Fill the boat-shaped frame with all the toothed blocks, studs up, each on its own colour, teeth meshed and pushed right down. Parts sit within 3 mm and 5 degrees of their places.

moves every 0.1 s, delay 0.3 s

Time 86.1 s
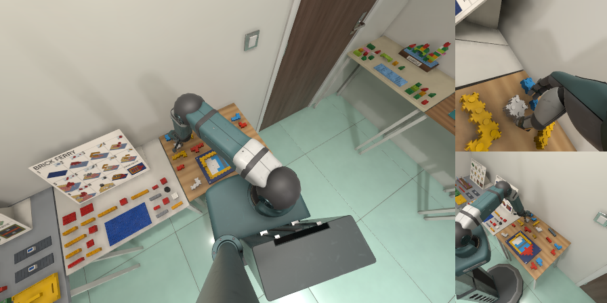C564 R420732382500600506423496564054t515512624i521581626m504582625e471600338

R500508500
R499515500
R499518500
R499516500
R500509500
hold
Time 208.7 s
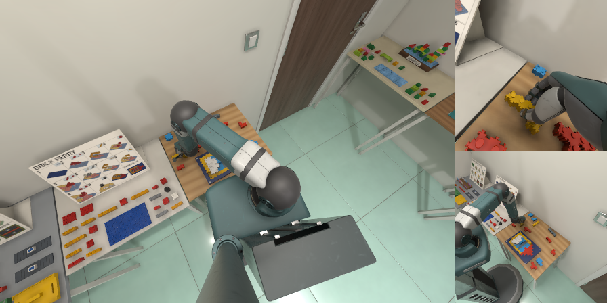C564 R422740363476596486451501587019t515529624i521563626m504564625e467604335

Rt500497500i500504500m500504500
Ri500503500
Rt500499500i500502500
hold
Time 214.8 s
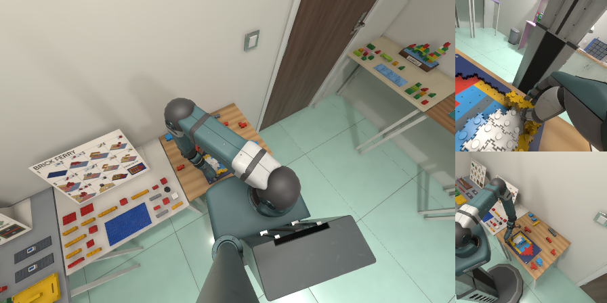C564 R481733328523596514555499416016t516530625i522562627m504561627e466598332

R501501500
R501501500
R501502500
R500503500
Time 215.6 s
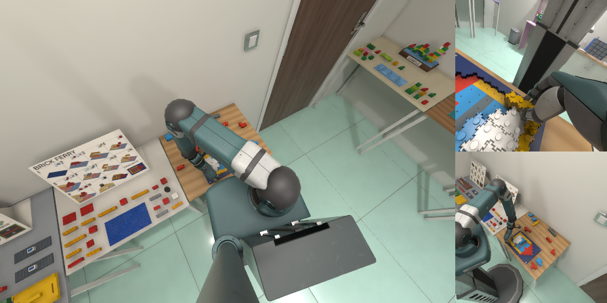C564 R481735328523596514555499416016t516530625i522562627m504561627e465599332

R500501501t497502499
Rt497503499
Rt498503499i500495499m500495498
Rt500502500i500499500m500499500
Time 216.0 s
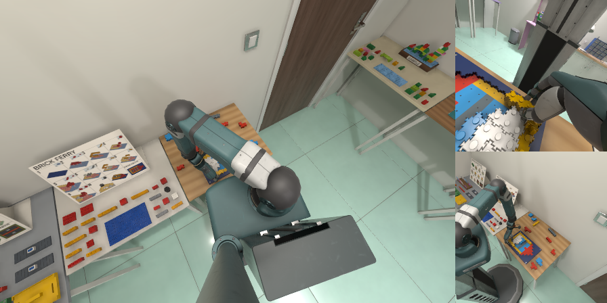C564 R481735328523596514555499416016t517530625i522563627m504561627e465599332

Rt501500500i500502500m500502500
Rt500497500i500504500m500504500
Rt500495500i500505499m500505499
Rt499490500i499509499m500510499
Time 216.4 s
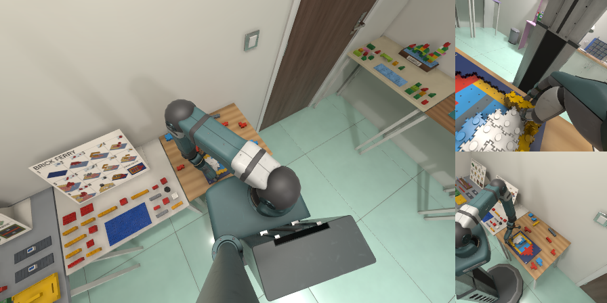C564 R481735328523596514555499416017t517530625i522563627m504561627e465599332

Rt498489500i499505499m500506499
Rt498489500i499502499m500503499
R499498501t498489500i500498499
R498486501t497489501m500499500
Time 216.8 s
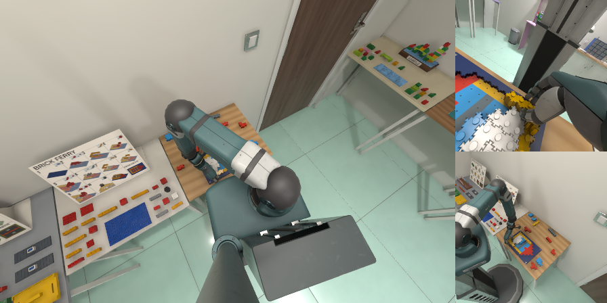C564 R481735328523596514555499416028t517528624i521571626m504570626e465599332

R497475502502501502500t496490501
R494478510512507509500t499503501
R489488517521513517500t500507500
R491499514517510514500t501508500
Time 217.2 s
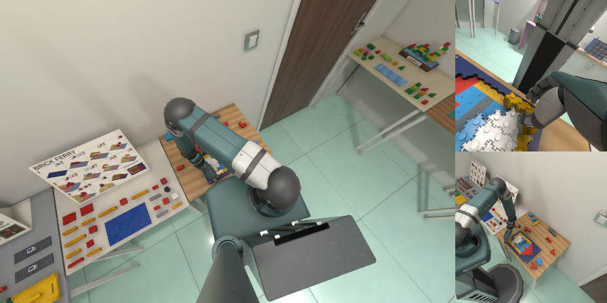C564 R481730328522596515555501416037t514517624i521569625m504569626e466593331

R496505505
R499509501
R500510500
R501509500
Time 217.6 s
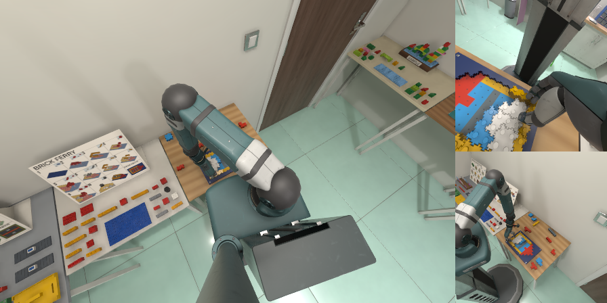C564 R477728334509594534542527413030t515524624i521569625m504569626e468585331

R501509500
R499510499
R498511499m500504502
R495513498501499500500m500507503
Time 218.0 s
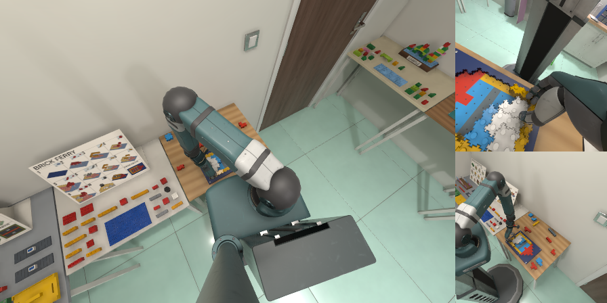C564 R477731334509594533542527413028t515524624i521569625m504565624e468588332

R494515497501498500500m500509504
R496510496m500510504
Ri499504502m499514505
R496506499i498505502m499516506
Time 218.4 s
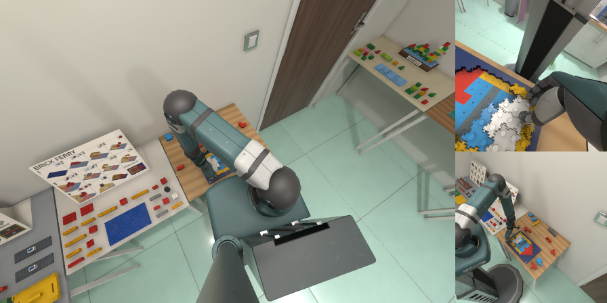C564 R477735333510594533543526413023t515525624i522566624m505561622e466591331

Ri498507502m499518506
Ri498508502m498521506
Ri498510502m497523506
R497504501i498511502m497525506
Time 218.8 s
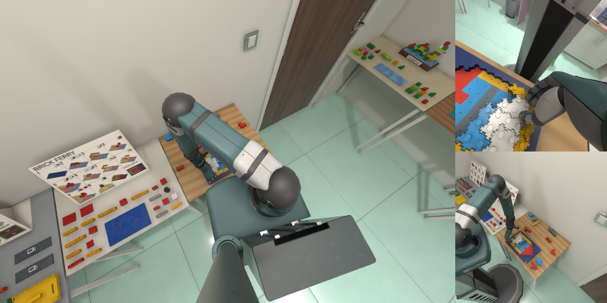C565 R476735332510594533544526414021t515525624i523563625m506559622e465592330

R501496502i498513502m496525506
R503487501501501501500i498513502m495526506
R503489501i499510501m494522504
R504495501502503501500i501500500m495512501
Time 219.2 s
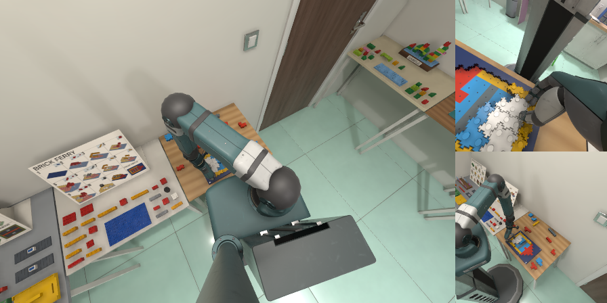C565 R475734332509594533544526414027t515525624i520567626m506566625e465590329

R505493500509516501500i502494499m500491498
R505488496516530501500m503483497
R504491494519538503500i501495499m504484497
R504498494518541504500m502491498
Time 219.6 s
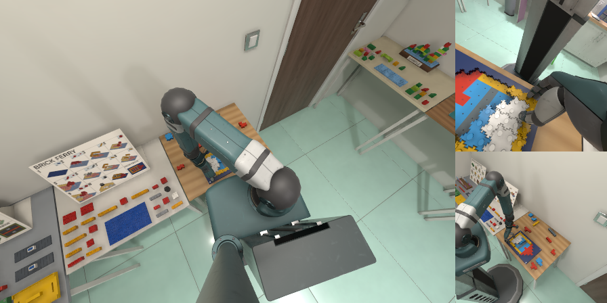C565 R477730333511592538535532412040t515524624i520574626m500586628e467586330

R504501496516543506500
R503501497514544507500
R504501498513546508500
R505500499511547510500
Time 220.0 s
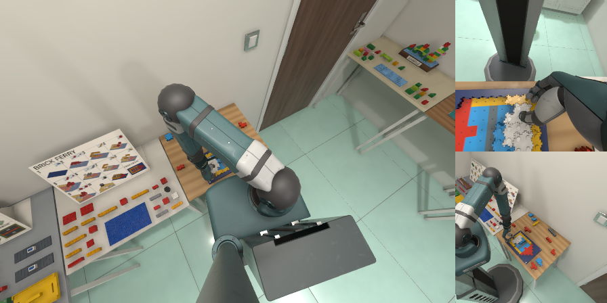C564 R480727331533582548481555419030t515524624i521569625m504570625e468581328

R505500499509548511500
R506499499508548512500
R506499499506549514500
R507499499505549515500
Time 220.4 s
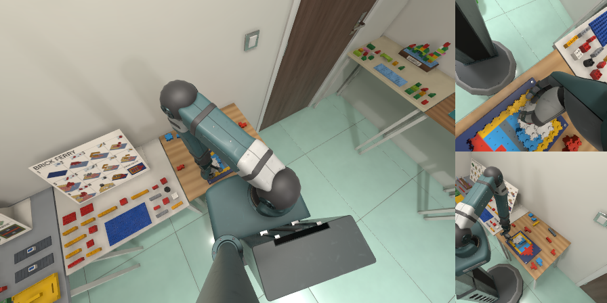C564 R482727329550580532430559461029t515525624i521569625m504569625e470580330

R508499499503549517500
R510500500502550518500
R511507500501549520500
R511513499500545520500
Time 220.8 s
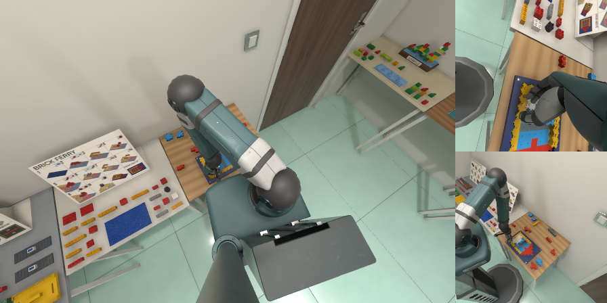C564 R484727328544590503413542524029t515525624i521569625m504569625e474581336

R507512499500528513500
R503509500500511505500
R501508500
R500509500
